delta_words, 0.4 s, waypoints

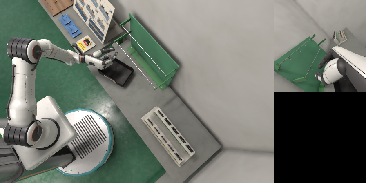R -153 1023 574, 79 15 60, 61 -1 -79, 4, tips 21 48 176, 22 84 178, 9 62 105, -14 57 93, -30 55 84. Base. Camera 1186, 0 96 28, 100 0 0

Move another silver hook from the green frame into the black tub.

R right 36 up 1 away 14 tipaway 0 open 1t500500500i499501500m500500500r500500500l500500500
